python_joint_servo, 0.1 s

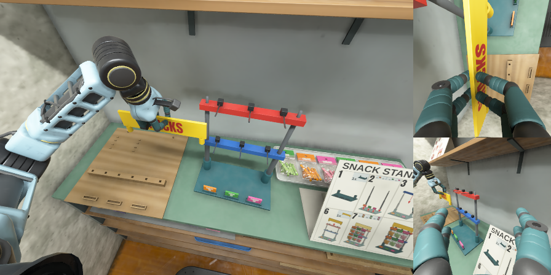R joints 53 137 -88 127 28 59 141, 331 -378 381, 74 67 -5, 67 -74 0, 112, tips 19 -66 131, 19 66 131, -19 66 131, -19 -66 131. L joints 58 50 -38 122 66 -110 50, 468 215 319, 35 -2 -94, -94 7 -35, 2, tips 19 -3 126, 19 -22 133, -19 -21 134, -19 -4 123. Torso joints 782. Base. Head 10 48. Camera 130 13 661, 66 12 -74, 17 -98 0
right.servo_j([0.931, 2.398, -1.532, 2.216, 0.488, 1.038, 2.467])
right.gripper.move(0.112)
right.move_thumb(0.019, -0.066, 0.131)
right.move_index(0.019, 0.066, 0.131)
right.move_middle(-0.019, 0.066, 0.131)
right.move_ring(-0.019, -0.066, 0.131)
left.servo_j([1.004, 0.867, -0.667, 2.138, 1.160, -1.927, 0.866])
left.gripper.move(0.002)
left.move_thumb(0.019, -0.003, 0.126)
left.move_index(0.019, -0.022, 0.133)
left.move_middle(-0.019, -0.021, 0.134)
left.move_ring(-0.019, -0.004, 0.123)
torso.move(0.782)
base.move(0.000, 0.000, 0.000)
head.move(0.174, 0.837)

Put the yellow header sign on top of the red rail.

right.servo_j([0.931, 2.396, -1.534, 2.215, 0.487, 1.038, 2.465])
left.servo_j([1.240, 0.837, -0.807, 2.232, 1.353, -1.975, 1.101])
left.gripper.move(0.000)
left.move_thumb(0.019, -0.008, 0.123)
left.move_index(0.019, -0.012, 0.131)
left.move_middle(-0.019, -0.010, 0.131)
left.move_ring(-0.019, -0.011, 0.119)
torso.move(0.783)
